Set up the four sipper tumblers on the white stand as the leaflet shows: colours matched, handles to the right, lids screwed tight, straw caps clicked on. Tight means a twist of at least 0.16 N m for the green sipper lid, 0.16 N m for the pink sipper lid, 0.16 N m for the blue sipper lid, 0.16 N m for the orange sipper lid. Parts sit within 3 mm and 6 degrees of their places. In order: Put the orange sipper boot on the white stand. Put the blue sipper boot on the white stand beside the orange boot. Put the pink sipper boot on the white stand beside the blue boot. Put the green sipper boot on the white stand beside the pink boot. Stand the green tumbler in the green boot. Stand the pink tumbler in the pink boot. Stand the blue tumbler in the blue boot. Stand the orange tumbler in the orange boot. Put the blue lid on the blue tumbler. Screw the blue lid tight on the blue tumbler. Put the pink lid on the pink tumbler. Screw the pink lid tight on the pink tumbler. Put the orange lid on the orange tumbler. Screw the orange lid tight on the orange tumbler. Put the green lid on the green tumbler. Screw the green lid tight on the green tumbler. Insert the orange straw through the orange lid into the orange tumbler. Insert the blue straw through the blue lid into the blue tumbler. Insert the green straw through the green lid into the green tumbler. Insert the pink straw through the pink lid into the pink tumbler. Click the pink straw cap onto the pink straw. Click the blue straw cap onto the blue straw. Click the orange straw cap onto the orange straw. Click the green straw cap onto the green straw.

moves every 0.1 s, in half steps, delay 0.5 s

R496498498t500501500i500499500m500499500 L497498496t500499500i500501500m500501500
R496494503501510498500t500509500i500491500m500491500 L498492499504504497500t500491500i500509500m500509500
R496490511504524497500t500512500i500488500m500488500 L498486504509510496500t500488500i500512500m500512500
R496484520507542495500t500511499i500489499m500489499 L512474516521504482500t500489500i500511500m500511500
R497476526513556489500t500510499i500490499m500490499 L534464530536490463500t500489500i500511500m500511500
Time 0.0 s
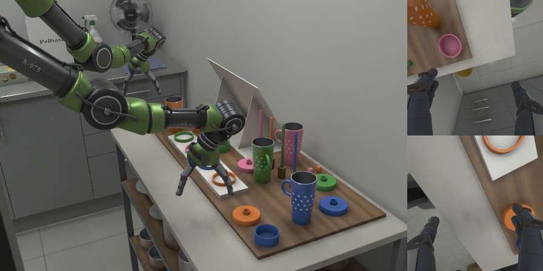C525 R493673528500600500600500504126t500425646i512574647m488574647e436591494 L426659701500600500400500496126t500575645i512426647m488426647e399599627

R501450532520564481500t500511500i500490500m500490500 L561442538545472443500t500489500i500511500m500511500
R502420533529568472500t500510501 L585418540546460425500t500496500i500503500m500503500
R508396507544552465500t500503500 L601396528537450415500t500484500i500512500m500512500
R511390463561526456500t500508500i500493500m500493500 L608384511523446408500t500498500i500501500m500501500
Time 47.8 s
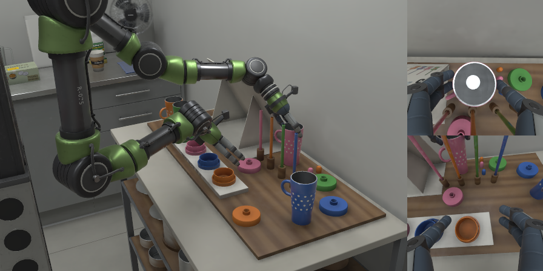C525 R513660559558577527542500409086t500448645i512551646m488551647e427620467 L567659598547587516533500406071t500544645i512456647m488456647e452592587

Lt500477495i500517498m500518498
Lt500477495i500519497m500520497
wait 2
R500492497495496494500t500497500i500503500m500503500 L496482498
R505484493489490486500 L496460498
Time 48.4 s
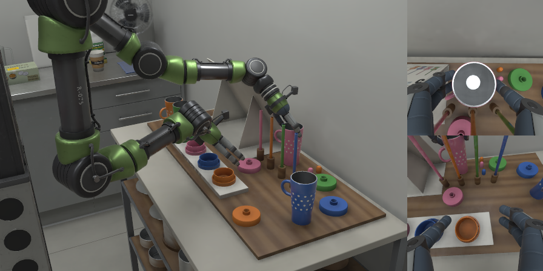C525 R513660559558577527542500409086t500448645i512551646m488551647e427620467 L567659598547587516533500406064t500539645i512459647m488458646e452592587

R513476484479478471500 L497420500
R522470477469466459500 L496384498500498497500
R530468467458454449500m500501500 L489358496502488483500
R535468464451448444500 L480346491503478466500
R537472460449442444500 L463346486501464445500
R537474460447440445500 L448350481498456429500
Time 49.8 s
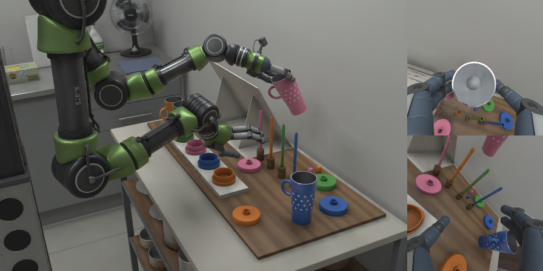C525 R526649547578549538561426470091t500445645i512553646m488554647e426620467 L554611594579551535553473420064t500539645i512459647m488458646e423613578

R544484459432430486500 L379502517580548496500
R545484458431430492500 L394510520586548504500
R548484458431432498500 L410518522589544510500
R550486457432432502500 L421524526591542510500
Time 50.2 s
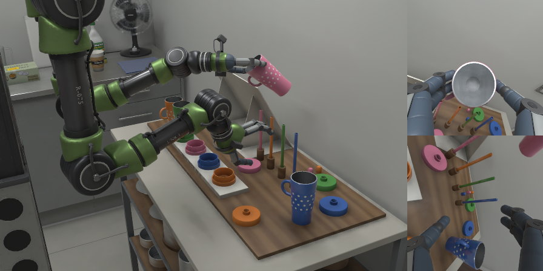C525 R533646541570550551546414520091t500445645i512553646m488554647e430620470 L532601591592519534538465414064t500539645i512459647m488458646e395620574

R550488457430434506500 L432526530593538512500
R551490455429434512500 L439526532594536511500
R554492453427436518500 L446528532594534508500
R556496451428438526500 L453528531594532508500
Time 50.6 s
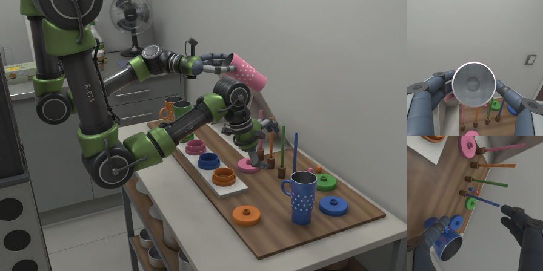C525 R540644534553565554521428566091t500445645i512553646m488554647e440620476 L512600593599506514513507401064t500539645i512459647m488458646e379620570

R560506450430444534500 L459528529596532509500
R559516452435452543500 L464526529597532511500
R551522461447470552500 L468526527597532514500
R534524472459488554500 L470524527594532516500
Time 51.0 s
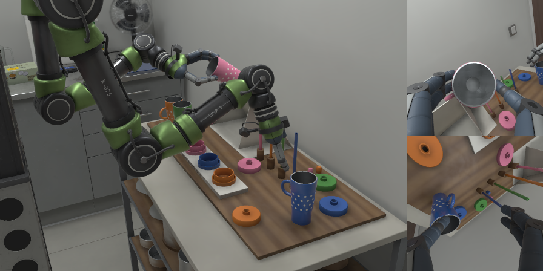C525 R549643527531586540492460591091t500445645i512554646m488554647e455617483 L501605597599510496491557418064t500539645i512459647m488458646e380620568

R519520485473502546500 L473524524593532522500
R506516492483504532500 L475524523591532526500
R501508494490504519500 L479522522589534530500
L481522521586534535500
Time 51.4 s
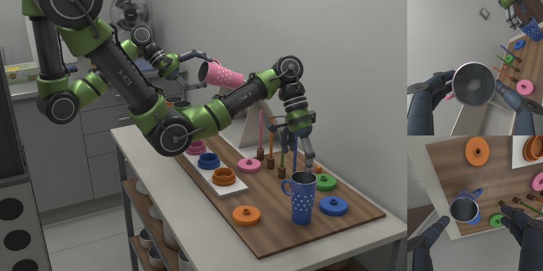C525 R558645518502600509467493594091t500445645i512554646m488554647e473609492 L495609602597520485476590463064t500539645i512459647m488458646e383620569

L482522520584536539500
L485522520582536544500
L488524520578536547500
L490526519574538553500
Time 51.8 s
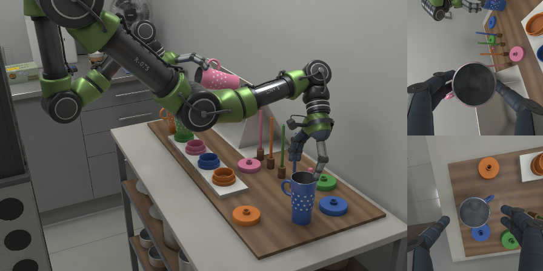C525 R562649515477597493467499594091t500445645i512554646m488554647e489596499 L491615607590540483463591518064t500539645i512459647m488458646e384620571

L491526518570540557500
L493528516566542562500
L494530515556542568500
L494532515543540574500
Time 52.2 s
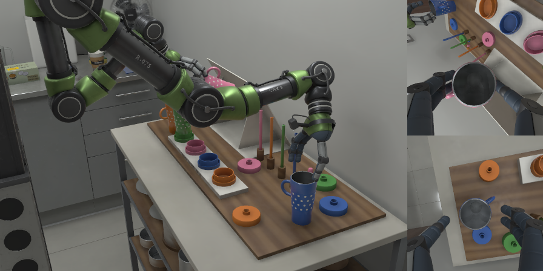C525 R562649515475596491467500595091t500445645i512554646m488554647e491594500 L488619610575566491454560565064t500539645i512459646m488458646e388620573

L497534515526534582500
L500534516513530588500
L503538516500530591500
L503542513491534590500
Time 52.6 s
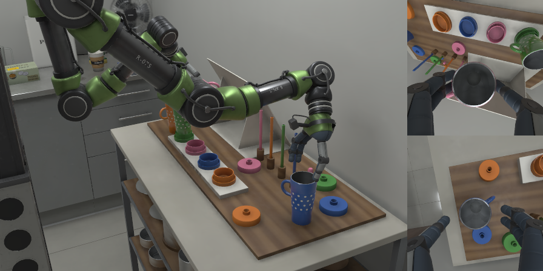C525 R562649515475596491467500594091t500445645i512554646m488554647e491594500 L486625614548587508461514591064t500539645i512459646m488459646e394620575

L502546512485534580500
L500546510482534566500
L498544507479532553500
L498540504480528542500
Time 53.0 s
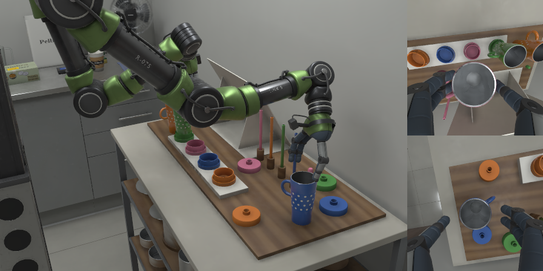C525 R562649515475596491467500594091t500445645i512554646m488554647e491594500 L485631617505599516481485597064t500539645i512459646m488458646e407618576

L497528503486520527500
L498514501
R497498500
hold
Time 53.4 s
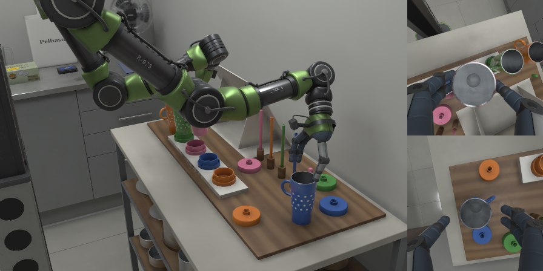C525 R562649515475596491467500594091t500445645i512554646m488554647e491594499 L485639619463592511507491599064t500539645i512459646m488458646e421613579

hold
hold
hold
L500500500500500497500
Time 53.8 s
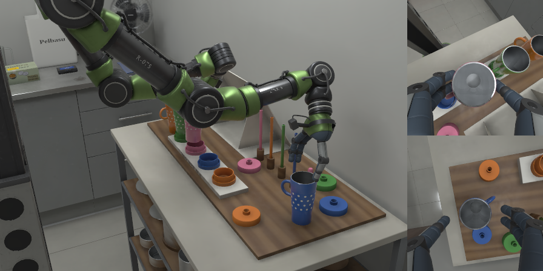C525 R562649515475596491467500594091t500445645i512554646m488554647e491594499 L485644619450586509518500598064t500539645i512459646m488458646e425612580

hold
L500502500499502496500
L500504500
L500512500497502497500
L499522498
L497534500
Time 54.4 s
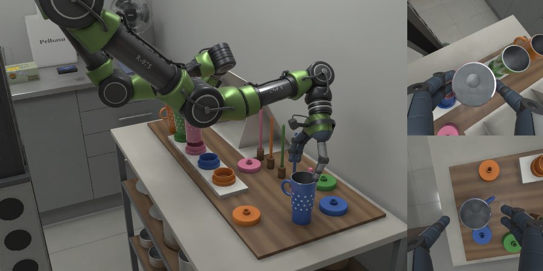C525 R562649515475596491467500595091t500445645i512554646m488554647e491594499 L485644619451587509518500598064t500539645i512459646m488458646e425612580

L497540500
L497538500
L499534498
L499522498
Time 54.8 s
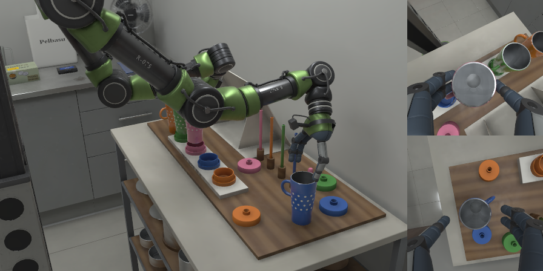C525 R562649515475596491467500595091t500445645i512554646m488554647e491594499 L485645619452587509519500598064t500539645i512459646m488458646e425612580

hold
hold
hold
R496508498 L497498500t500483497i500514498m500515498
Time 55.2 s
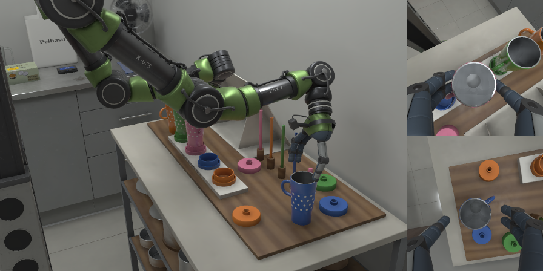C525 R562649515475596491467500595091t500445645i512554646m488554647e491594499 L485652619452588509519501598064t500539645i512459646m488458646e424612580

R497518500t500506500i500495500m500496500 Lt500494500i500505500m500505500
R497536497m500495500 Lt500501500i500499500m500499500
R499546498t500506500i500495500m500495500 L497496500t500502500i500498500m500498500
R497546497t500506500i500495500m500495500 Lt500503500i500497500m500497500
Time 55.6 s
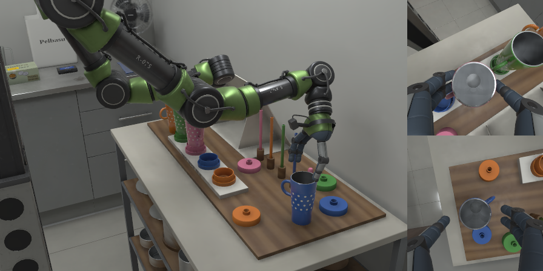C525 R562649515475596491467500595091t500445645i512554646m488554647e491594499 L485655619453588509519501598064t500539645i512459646m488459646e423612580

R496536498t500506500i500495500m500495500 Lt500503500i500496500m500496500
R496522498t500506500i500495500m500495500 Lt500511500i500491500m500491500
R497510500t500506500i500495500m500495500 Lt500509500i500493500m500494500
Rt500506500i500495500m500495500 Li500496500
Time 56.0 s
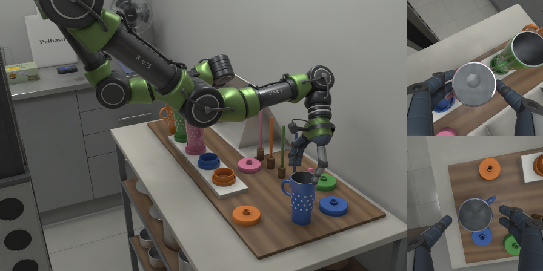C525 R562653515475596491467500594083t500450645i512550646m488550647e491594500 L485654619453588509520501598067t500541645i512458647m488457646e423612580

Rt500500501i500495500m500495500
R497500500t500501500i500499500m500499500
Rt500511499i500494500m500494500
Rt500520497i500488499m500488499
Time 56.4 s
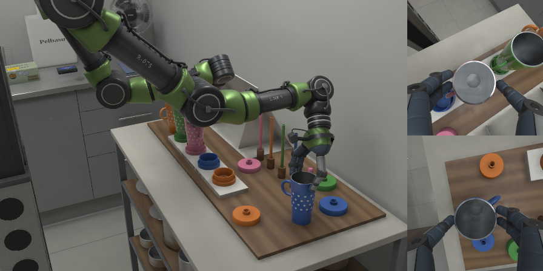C525 R562659514475596491467500595070t500457645i512544646m488545647e492594500 L485654619453588509520501598081t500549645i512451647m488451647e423612580

Rt500525495i500483498m500483498
Rt500523495i500482498m500482498
Rt500523495i500480497m500481497
hold
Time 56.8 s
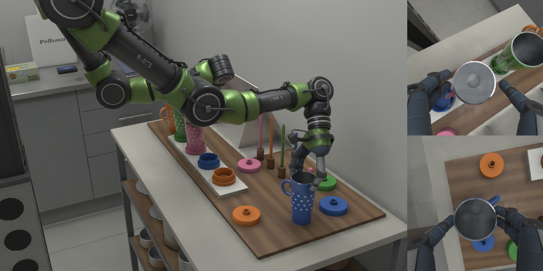C525 R562659515475596491467500594067t500458645i512542646m488542647e492594500 L485654619453588509520501598086t500552645i512449647m488449647e423612580

hold
R497482500500500497500 L497482500
R494468499501500494500 L497464500500498497500
R482460500508500481500 L497440503500490484500
R463462499515502467500 L492428506499478467500t500503500i500497500m500497500
R437466502525510451500 L489428515499466449500
R416468505534520444500 L482436522498456434500
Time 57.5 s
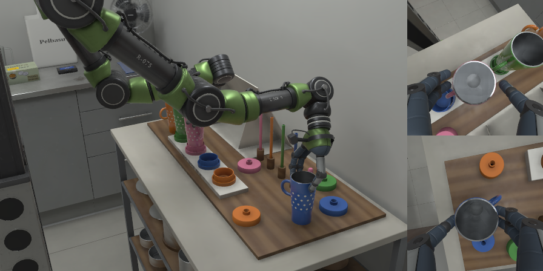C525 R562659515475596491467500594064t500461645i512542646m488542646e492594500 L485654619453588509520501598086t500552645i512449647m488449647e423612580

R402472510547536443500 L480448532497448427500
R401476514558548447500 L479458541494442427500
R407480519565558459500 L480466545490436428500
R415484523571564473500 L480472545487434431500
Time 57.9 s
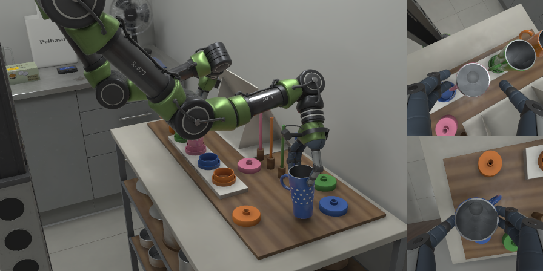C525 R559654515487599497468499595064t500461645i512542646m488542646e485600497 L486645620462592505512499599089t500554645i512448647m488448647e422613580

R425486525572568487500 L479478543484430433500
R432488527574570499500 L479482543482428437500
R438488528573572510500 L477486542479426440500
R440488528571572520500 L477490542477426441500
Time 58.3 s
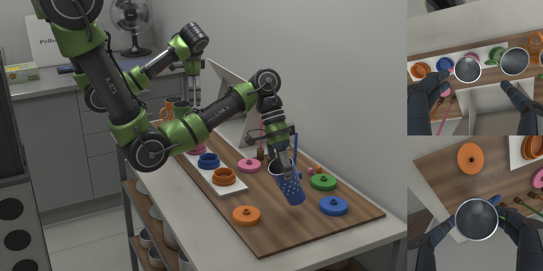C525 R544650517521595522485481597063t500461645i512542646m488542646e459615486 L484637625502600498482503598091t500555645i512446647m488447647e413616582

R444488530568572529500 L478494539474424444500
R447490533566570536500 L478496539471422446500
R450490536562568544500 L479496538469422450500
R451490538558568551500 L478498536466420453500
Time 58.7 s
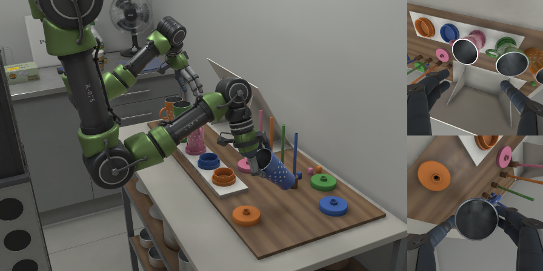C525 R533648523542578545518444581063t500461645i512542646m488542646e440620476 L481633633541591498450525583091t500555645i512446647m488447647e402618581

R452486542553568558500 L478500536463420455500
R452488545546566563500 L478500536461420459500
R451486553539566569500 L478502536460418461500
R450486559528564572500 L480502535458418465500
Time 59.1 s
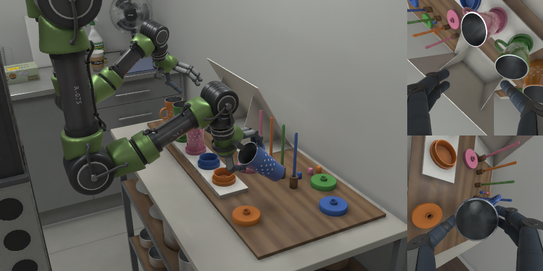C525 R524646528552566554555426539063t500461645i512541646m488542646e430620471 L479632640567574509433555550091t500555645i512446647m488447647e394620578

R449484568518564576500 L480506535455418467500
R449484576508566576500 L481506536455418470500
R447482590497570572500 L481508536452418473500
R447482603489574566500 L481508536451420475500
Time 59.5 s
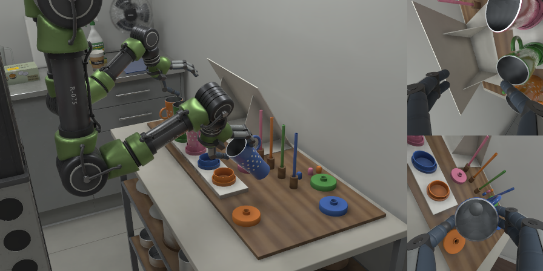C525 R516644536551568553583444491063t500461645i512541646m488542646e426620469 L476632646575559529437578505091t500555645i512446647m488447647e389620574

R448484613485582554500 L481510536448420478500
R451488620485590541500 L479510538447420479500
R455490625489596527500 L478512536445420483500
R462494627493598516500 L478514536443422485500
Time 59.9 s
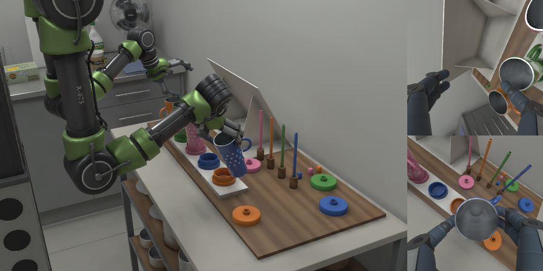C525 R508642547538582542587484453063t500461645i512542646m488542646e431620471 L473632653568555549462583459091t500555645i512446647m488447647e388620574

R472500627496598508500 L478518536441422489500
R481508622498594504500 L478522536440422490500
R489512600500576500500 L478528536438424491500
R496516571502556499500 L480532535437424490500
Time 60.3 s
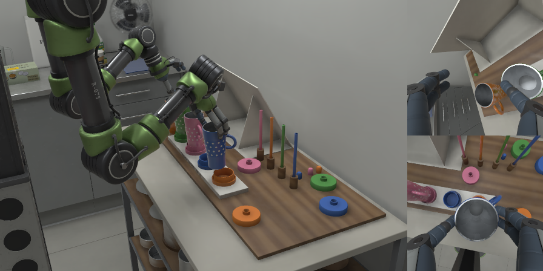C525 R500641565525595519557501418063t500461645i512542646m488542646e440619480 L470634660550564559499568427091t500555645i512446647m488447647e391620577

R501512538502532496500 L482538528440428490500
L484540521443434490500
L489536512454446494500
R499498496502502499500 L492528506466462494500
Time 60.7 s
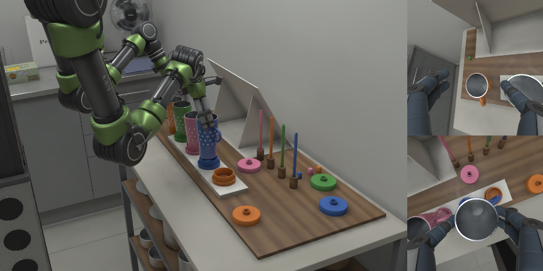C525 R495642586525597501506499400063t500461645i512542646m488542646e444617493 L466638666529581552539539417091t500555645i512446647m488447647e396619585

L497518500481478495500
hold
L499500498497496500500
hold
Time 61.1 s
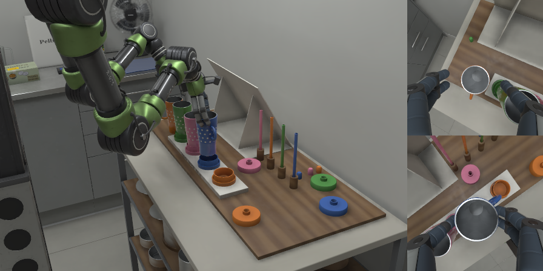C525 R495644593525597496487500401063t500461645i512542646m488542646e445614501 L463645671517594530572509431091t500555645i512446647m488447647e399617593

L497498497
hold
hold
hold
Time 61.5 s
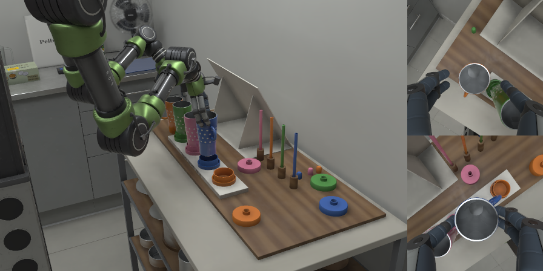C525 R495644593526597497486500401063t500461645i512542646m488542646e445614501 L462649671516597521581500441091t500555645i512446647m488446647e400616596

R501498494 L499498496
L501498494
hold
R499496496 L499498496
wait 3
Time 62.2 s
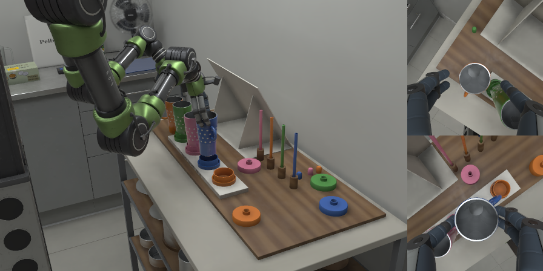C525 R495644593526597497486500401063t500461645i512542646m488542646e445614501 L462649671515597521581500441091t500555645i512446647m488446647e400616596

R499510496500498500500
R499524496
R498538494500498500500
R498544494500498500500
R499544496
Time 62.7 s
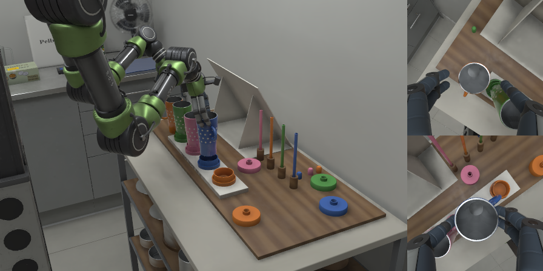C525 R495644593526597497486500401063t500461645i512542646m488542646e445615501 L462649671515597521581500441091t500555645i512446647m488446647e400616596

R499538496
R497526497
hold
hold
